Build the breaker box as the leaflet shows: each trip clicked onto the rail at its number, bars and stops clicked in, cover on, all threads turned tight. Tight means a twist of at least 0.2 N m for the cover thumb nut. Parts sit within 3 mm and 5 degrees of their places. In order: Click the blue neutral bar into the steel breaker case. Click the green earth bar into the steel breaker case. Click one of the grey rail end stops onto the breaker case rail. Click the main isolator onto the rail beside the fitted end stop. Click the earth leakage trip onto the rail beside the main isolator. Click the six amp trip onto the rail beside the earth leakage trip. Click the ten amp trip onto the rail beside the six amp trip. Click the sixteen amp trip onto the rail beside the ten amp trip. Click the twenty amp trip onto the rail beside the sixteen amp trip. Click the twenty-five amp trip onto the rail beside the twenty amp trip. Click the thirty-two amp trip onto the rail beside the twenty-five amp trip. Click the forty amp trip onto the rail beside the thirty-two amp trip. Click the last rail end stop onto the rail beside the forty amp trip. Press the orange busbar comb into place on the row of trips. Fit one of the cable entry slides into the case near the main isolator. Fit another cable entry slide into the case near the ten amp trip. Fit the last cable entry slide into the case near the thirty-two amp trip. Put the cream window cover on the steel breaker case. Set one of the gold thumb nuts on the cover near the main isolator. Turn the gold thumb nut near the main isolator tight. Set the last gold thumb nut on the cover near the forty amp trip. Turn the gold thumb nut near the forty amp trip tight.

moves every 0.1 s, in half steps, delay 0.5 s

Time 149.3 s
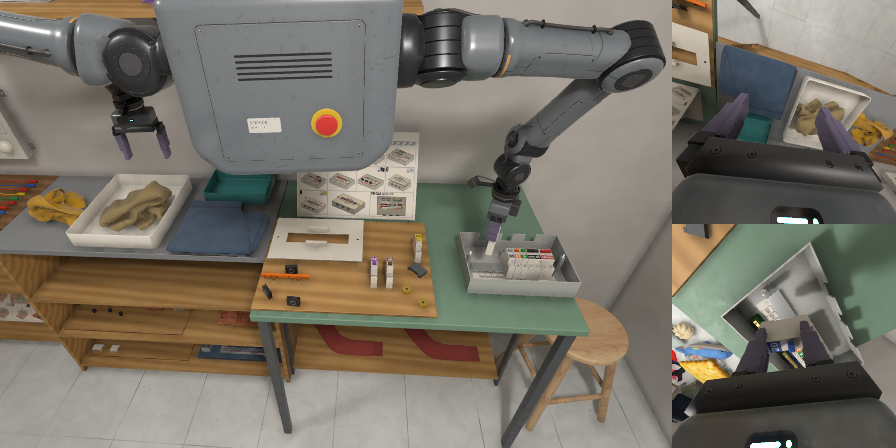C540 R610699470500600501541499591044e627564435 L370642491500600500400500497094e337542434

hold
R501534498499500502500
R503568499
R500578500
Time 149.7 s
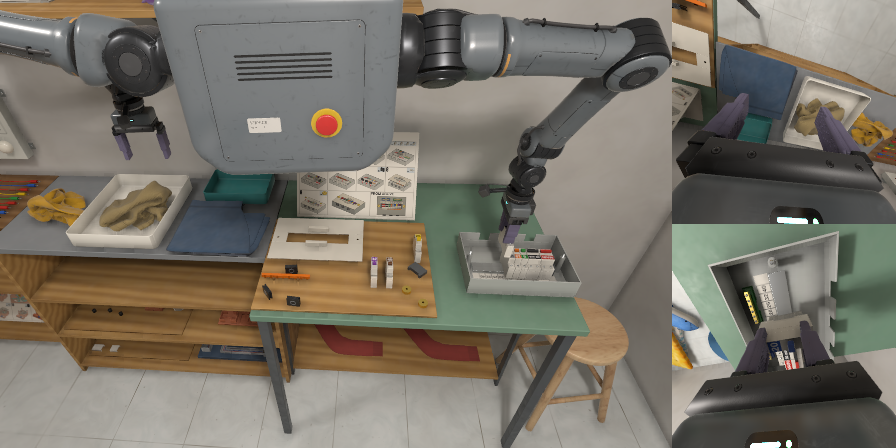C540 R617699469500600501508499600044e627563433 L370642491500600500400500497094e337542434

R503572499498500499500
R504556500
R504540502
R503530499
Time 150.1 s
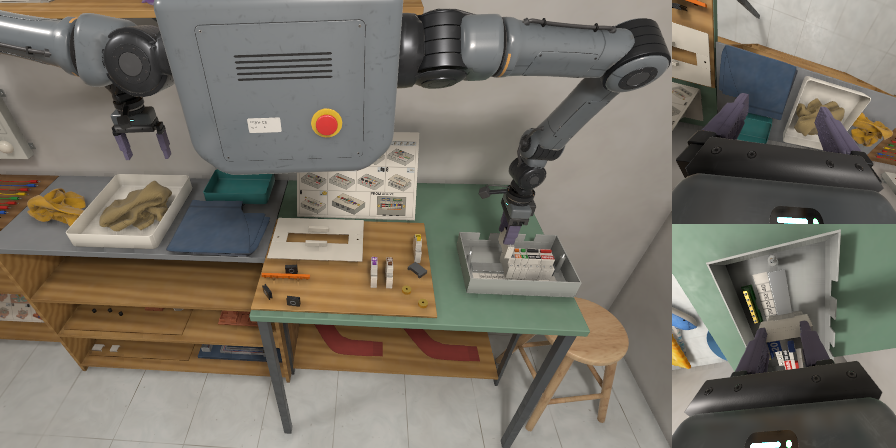C540 R618702468500600500508499600044e627565435 L371642491500600500400500497094e337542434

R501524498
R501520498
R501522498
hold
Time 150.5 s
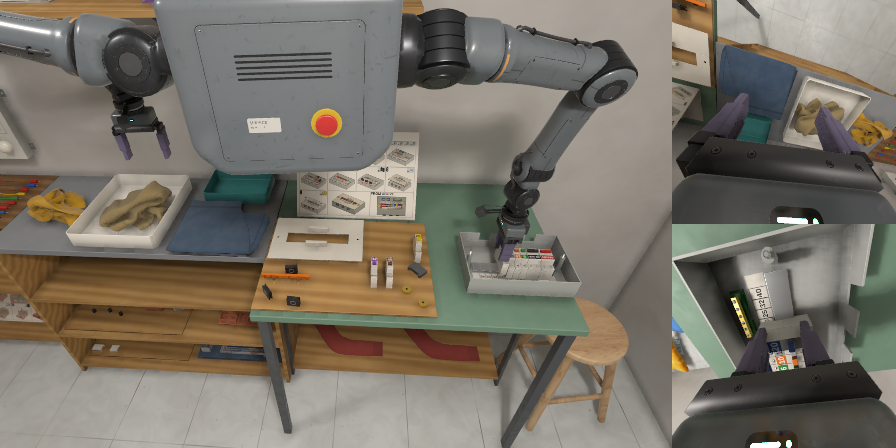C540 R618718468500600500508500600044e624576445 L370642491500600500400500497094e337542434

hold
R501508498
R501496498
R501492498
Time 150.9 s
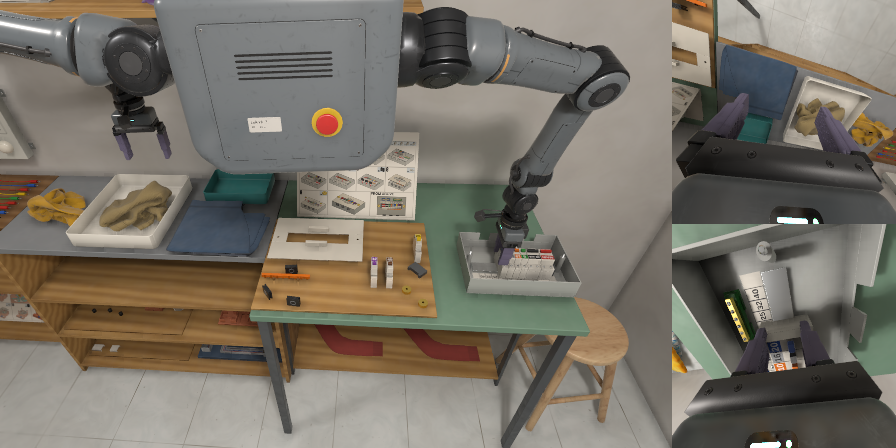C540 R619720468500600500508500600044e623578447 L371642491500600500400500497094e337542434

hold
hold
hold
R501494498500500500514
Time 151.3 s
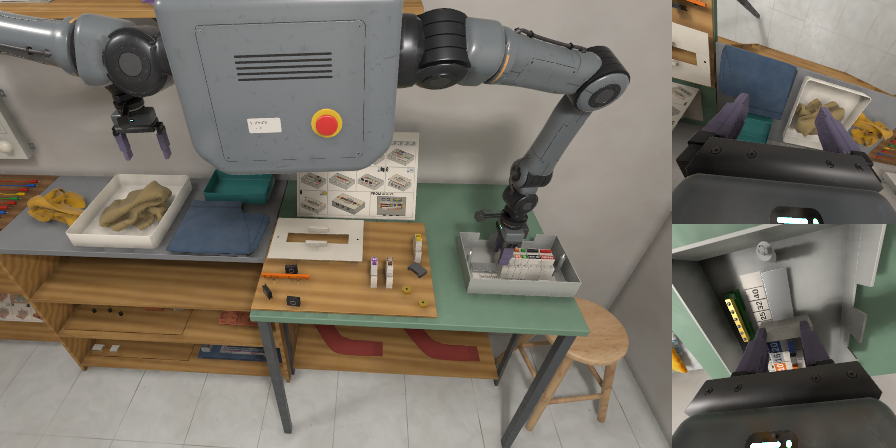C540 R619720468500600500508500600044e623578447 L370642491500600500400500497094e337542434

hold
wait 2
R500494500
hold
hold
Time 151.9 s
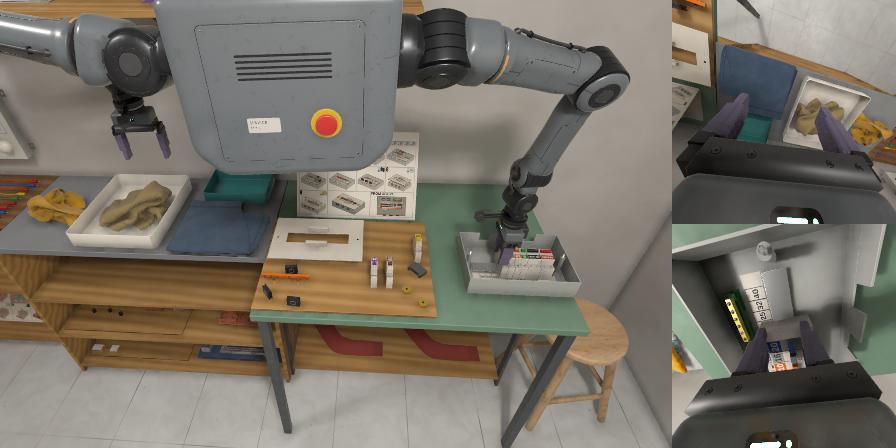C540 R619720468500600500508500600044e623578447 L370642491500600500400500497094e337542434

hold
R500466500
R492436503
R458444513
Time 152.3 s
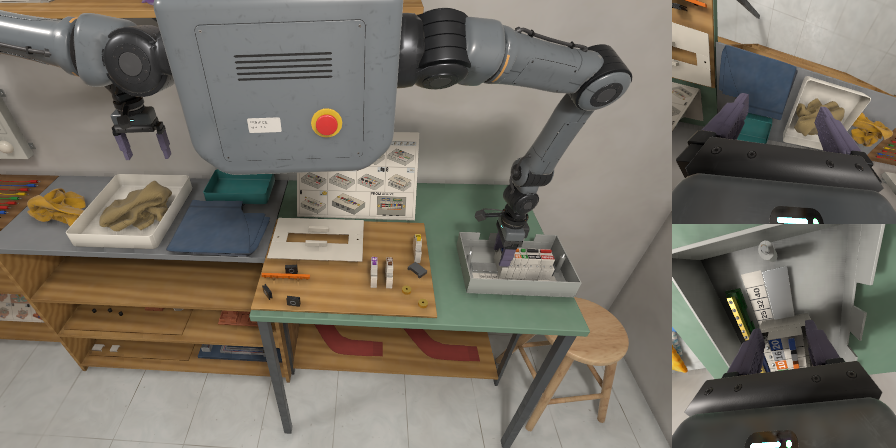C540 R619720468500600500508500600058e623578446 L370642491500600500400500497094e337542434

R410472526
R383490533
R381496536
R382498535e480532557
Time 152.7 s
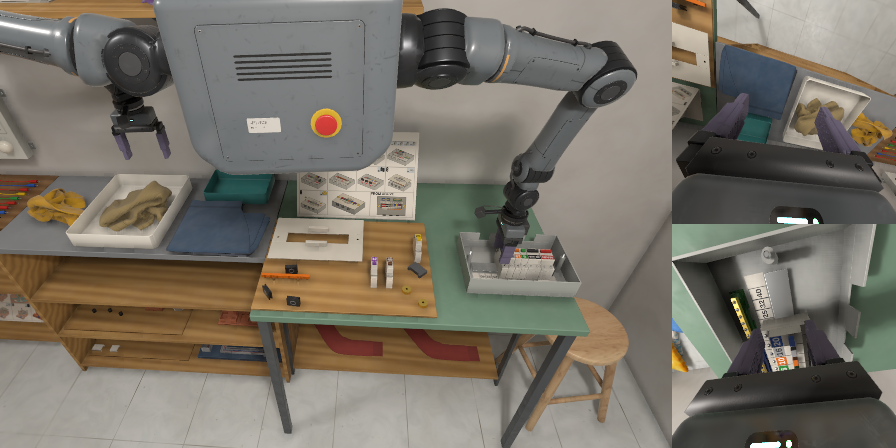C540 R618715468500600500508500600058e624575445 L370642491500600500400500497094e337542434

R380500534e474536565
R382500535e468540567
R387500533
R407498527
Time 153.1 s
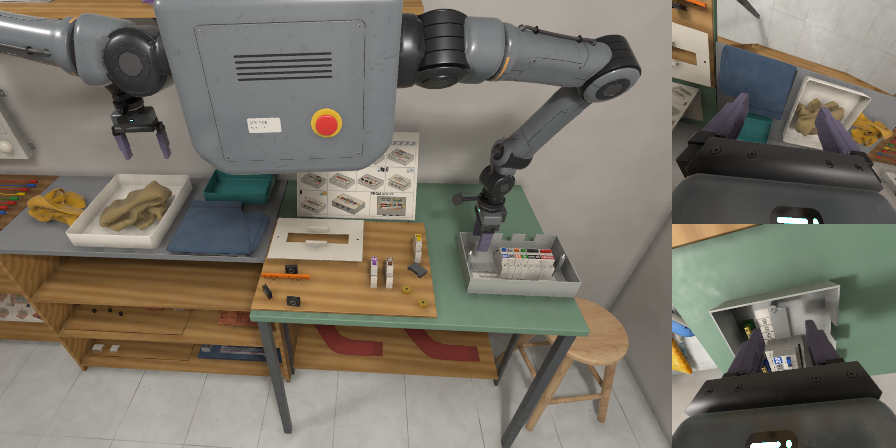C540 R599709473500600500508500600058e625573444 L370642491500600500400500497094e337542434

R434500517
R467500509
hold
hold
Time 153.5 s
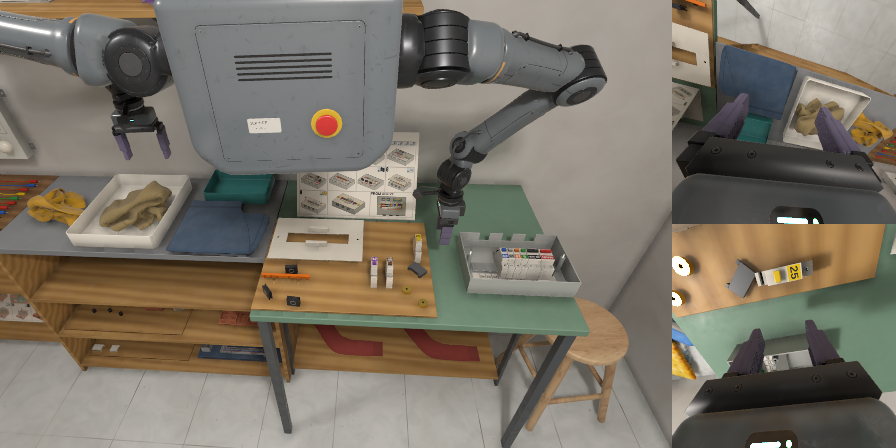C540 R573708481500600500508500600058e619581457 L370642491500600500400500497094e337542434

hold
R502526501499500502500
R502550501
R501554498
